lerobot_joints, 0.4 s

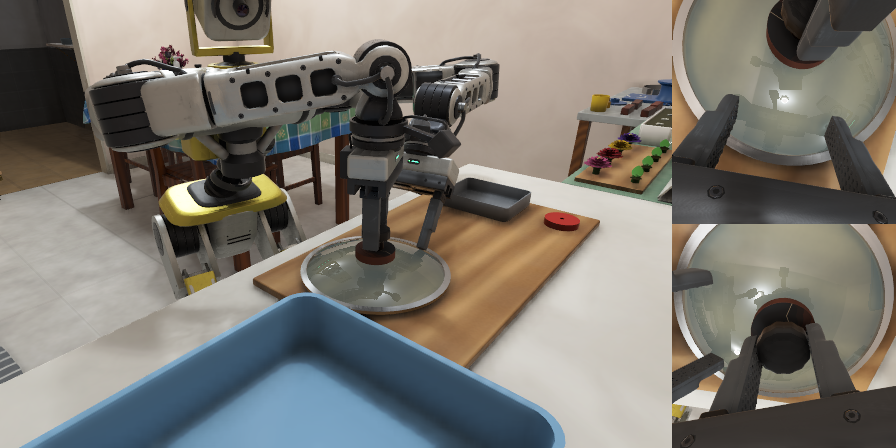R joints 99 8 -85 69 96 -99 -158, 495 -1 73, 0 0 -100, 64 -77 0, 36. L joints 96 46 -93 110 95 -54 -2, 465 64 42, 24 -53 -82, -91 -42 1, 70. Torso joints 236. Base. Camera 931 -342 339, -77 49 -42, 54 84 -1
{"right_j1.pos": 98.6, "right_j2.pos": 7.7, "right_j3.pos": -85.2, "right_j4.pos": 68.8, "right_j5.pos": 96.0, "right_j6.pos": -98.8, "right_j7.pos": -157.9, "right_grip.pos": 33, "left_j1.pos": 95.7, "left_j2.pos": 46.0, "left_j3.pos": -92.9, "left_j4.pos": 109.8, "left_j5.pos": 95.4, "left_j6.pos": -54.4, "left_j7.pos": -1.6, "left_grip.pos": 64, "t1.pos": 236.4, "forward.pos": 0.0, "left.pos": 0.0, "turn_left.pos": 0.0}

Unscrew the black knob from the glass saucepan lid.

{"right_j1.pos": 98.6, "right_j2.pos": 7.5, "right_j3.pos": -85.2, "right_j4.pos": 68.5, "right_j5.pos": 95.9, "right_j6.pos": -98.8, "right_j7.pos": -156.4, "right_grip.pos": 42, "left_j1.pos": 95.6, "left_j2.pos": 45.9, "left_j3.pos": -93.2, "left_j4.pos": 109.8, "left_j5.pos": 94.9, "left_j6.pos": -54.4, "left_j7.pos": -1.4, "left_grip.pos": 64, "t1.pos": 236.2, "forward.pos": -0.2, "left.pos": 0.0, "turn_left.pos": 0.0}
